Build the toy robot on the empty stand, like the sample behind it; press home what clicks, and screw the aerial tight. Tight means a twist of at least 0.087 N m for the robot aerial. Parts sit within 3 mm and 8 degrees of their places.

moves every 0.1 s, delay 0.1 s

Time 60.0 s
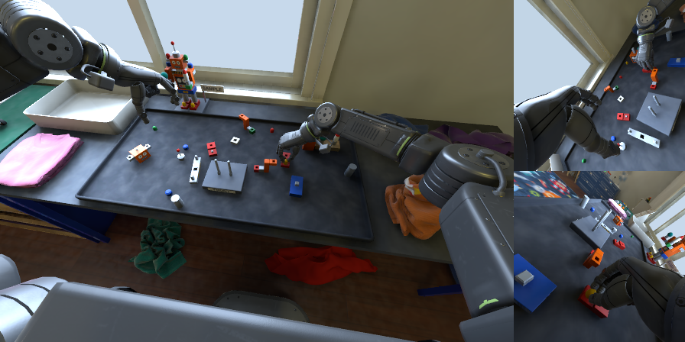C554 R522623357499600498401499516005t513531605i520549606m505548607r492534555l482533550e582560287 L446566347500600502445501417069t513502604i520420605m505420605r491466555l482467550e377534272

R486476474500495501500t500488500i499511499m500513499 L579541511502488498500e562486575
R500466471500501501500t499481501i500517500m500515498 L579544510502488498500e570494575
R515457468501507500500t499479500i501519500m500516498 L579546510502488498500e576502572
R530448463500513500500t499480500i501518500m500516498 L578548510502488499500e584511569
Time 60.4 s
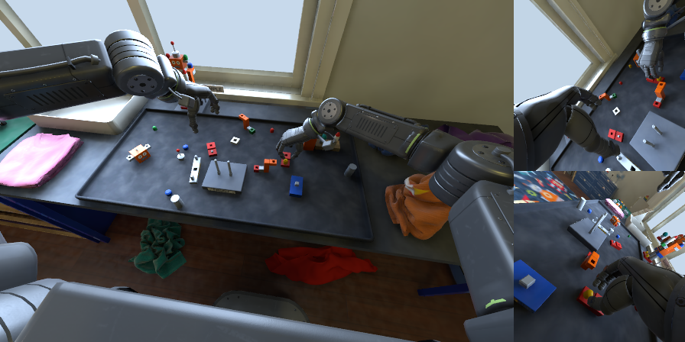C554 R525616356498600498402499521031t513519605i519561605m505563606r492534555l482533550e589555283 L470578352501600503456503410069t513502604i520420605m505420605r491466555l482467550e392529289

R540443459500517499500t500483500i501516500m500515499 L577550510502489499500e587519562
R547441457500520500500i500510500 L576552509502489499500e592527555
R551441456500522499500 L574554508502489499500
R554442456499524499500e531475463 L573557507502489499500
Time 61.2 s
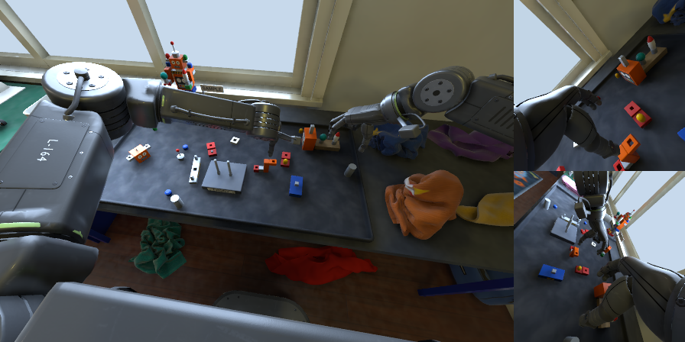C554 R560582338499600501426499568069t513499605i520580605m506580605r492534555l482533550e617537248 L514610359501600506478506403069t513502604i520420605m505420605r491466555l482467550e437544311

R562450461499527499500 L525536497501497499500
R558456463499526499500 L513525496
R553463467499524499500 L506516494
R543475474499519499500 L503509493500500500500
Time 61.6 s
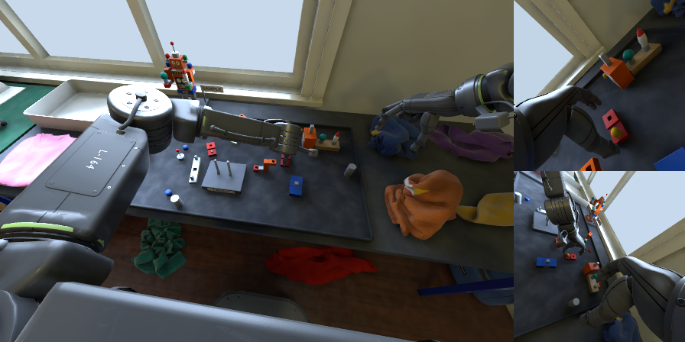C554 R578567327499600501448499586069t513499605i520580605m506580605r492534555l482533550e622537231 L522620360501600508482508402069t513502604i520420605m505420605r491466555l482467550e445551311

R532486481499514500500
R520494487499509500500
R511498492499505500500
hold
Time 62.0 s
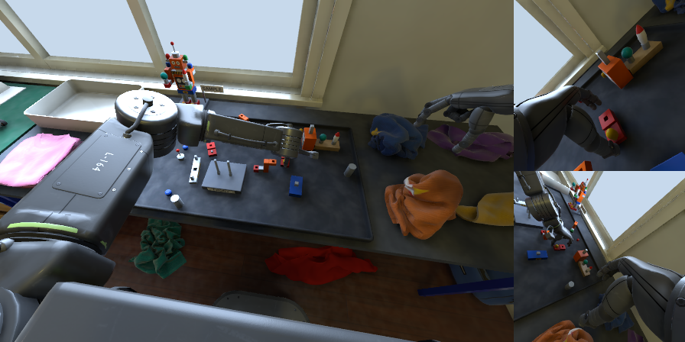C554 R588562321500600501462499593069t513499605i520580605m505580605r492534555l482533550e623539224 L522622361501600508483508402069t513502604i520420605m505420605r491466555l482467550e446551311

hold
hold
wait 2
L500507491499503500500
L500513491499504500500
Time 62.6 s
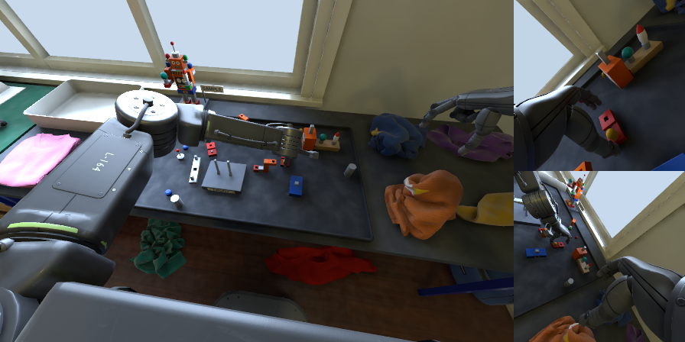C554 R589562321500600500463500593069t513499605i520580605m506580605r492534555l482533550e623539224 L522622361501600508483509402069t513502604i520420605m505420605r491466555l482467550e446551311

L499518491
L500519491t500495500i500504500m500503500
L501514490t500490500i500509500m500509500
Lt500487500i500512500m500512500
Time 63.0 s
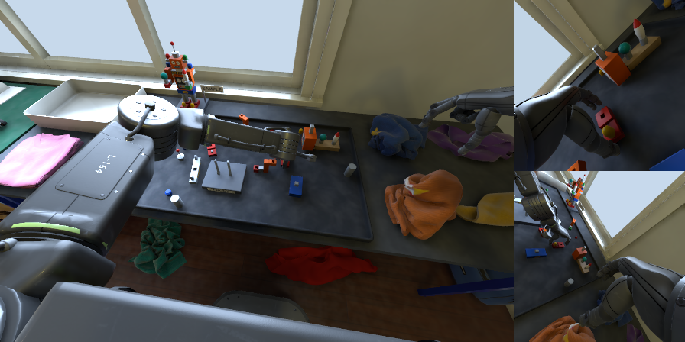C554 R589562321500600500463500593069t513499605i520580605m506580605r492534555l482533550e623539224 L522626361502600508482509402065t513500604i520422605m505421605r491466555l482467550e446555311

Lt500494500i500503500m500503500
Lt500489500i500504500m500504500r500500498l501500498
Lt501481499i499507500m500506499
L502501490i499509500m500508499r500500498
L502494490t501481498i499511500m500510499r500500498l501500498e515502499
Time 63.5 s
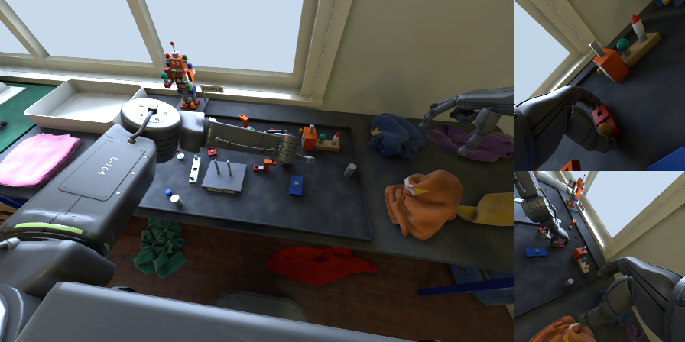C554 R589562321500600500463500593069t513499605i520580605m506580605r492534555l482533550e623539224 L522627361502600509482509402053t513492605i520427605m505427605r491466554l482467549e446555311

L500483490r500500498
L493466489r500500498l500500498
R499499497 L483453486499501501500r500500498l500500498
L462447481
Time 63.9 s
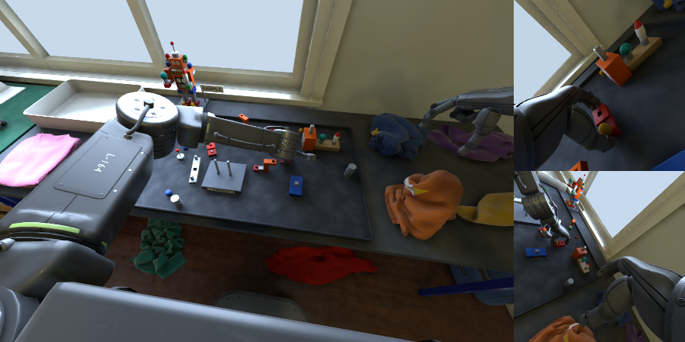C554 R589562321500600500463500593069t513499605i520580605m506580605r492534555l482533550e623539224 L521621361502600509482509402052t513492605i520428606m506428605r491466551l482467546e443549311

L443449474499500500500r500500498l500499498e449474495
L427457468499500500500e433475488
L418465464r500499498l500499498e429480481
L413474461499500501500e425488473
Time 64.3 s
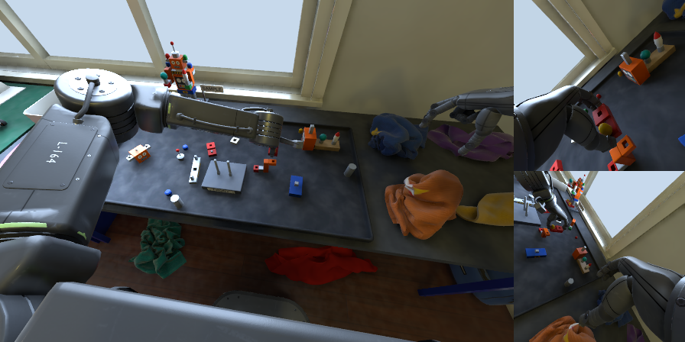C554 R589562321500600500463500593069t513499605i520580605m506580605r492534555l482533550e623539224 L504605356502600509483510402052t513492605i520428606m506428605r492466549l482466544e421538308

L412482461e426496466
L416489463e433502462
L424497468499499501500r500499499l500499499e441507461
L441505475e459509470
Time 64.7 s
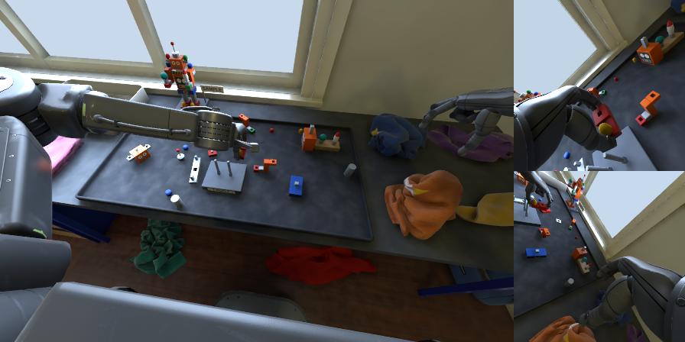C554 R590563321500600500463500593069t513499605i520580605m506580605r492534555l482533550e624539224 L475599345502600510483510402052t513492605i520428606m506428605r492465548l482466543e396537295

L459510482
L475512488
L487510493
hold
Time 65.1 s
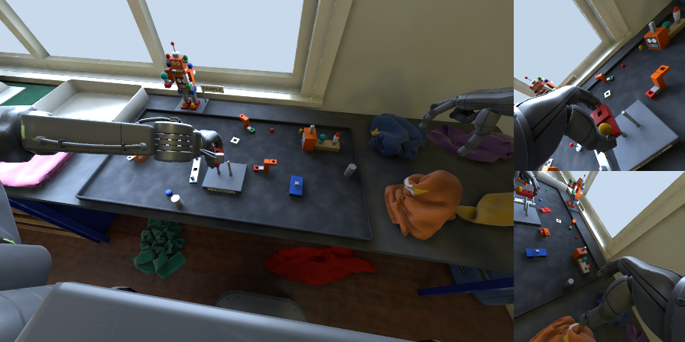C554 R590563321500600500463500593069t513499605i520580605m506580605r492534555l482533550e624539224 L465601341502600509483510402052t513492605i520428606m506428605r492464547l482465543e387539287

L497504496
hold
hold
hold
hold
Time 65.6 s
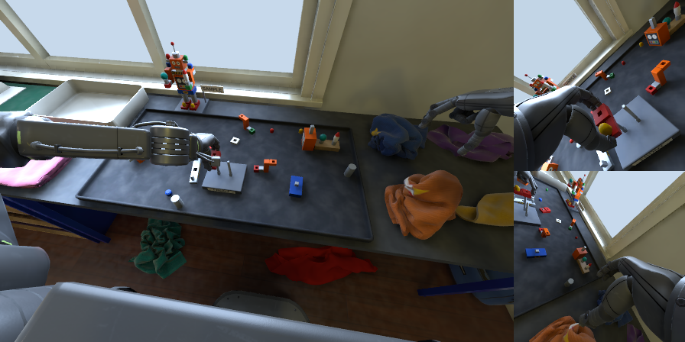C554 R590563321500600500463500593069t513499605i520580605m506580605r492534555l482533550e623539224 L464602341502600509484509402052t513492605i520428606m506428605r492464547l482465543e386540286

hold
hold
L499502498
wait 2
L498504497499500500500
L498505497
L498509497
L498512497
L498516497
